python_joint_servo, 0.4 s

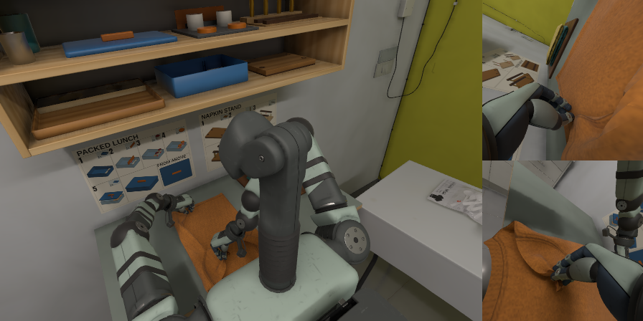R joints 132 14 43 137 23 23 -28, 365 -21 39, -4 -2 -100, 71 70 -4, 0, tips 13 33 106, 18 45 106, 4 43 107, -11 38 103. L joints 97 4 33 46 -17 -34 -80, 662 -17 17, 27 -17 -95, -10 97 -20, 4, tips 13 -31 104, 18 -47 106, 3 -48 105, -11 -48 102. Torso joints 664. Base. Camera -167 189 800, 72 -42 -55, -53 -84 -6
right.servo_j([2.304, 0.249, 0.749, 2.383, 0.396, 0.406, -0.496])
right.gripper.move(0.000)
right.move_thumb(0.013, 0.033, 0.106)
right.move_index(0.018, 0.045, 0.106)
right.move_middle(0.004, 0.043, 0.107)
right.move_ring(-0.011, 0.038, 0.103)
left.servo_j([1.689, 0.065, 0.584, 0.799, -0.299, -0.591, -1.401])
left.gripper.move(0.004)
left.move_thumb(0.013, -0.031, 0.104)
left.move_index(0.018, -0.047, 0.106)
left.move_middle(0.003, -0.048, 0.105)
left.move_ring(-0.011, -0.048, 0.102)
torso.move(0.664)
base.move(0.000, 0.000, 0.000)

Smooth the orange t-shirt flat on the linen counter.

right.servo_j([2.306, 0.269, 0.723, 2.394, 0.401, 0.407, -0.498])
right.move_thumb(0.015, 0.056, 0.099)
right.move_index(0.017, 0.035, 0.103)
right.move_middle(0.004, 0.035, 0.103)
right.move_ring(-0.011, 0.039, 0.102)
left.gripper.move(0.005)
left.move_thumb(0.013, -0.030, 0.104)
left.move_index(0.018, -0.048, 0.106)
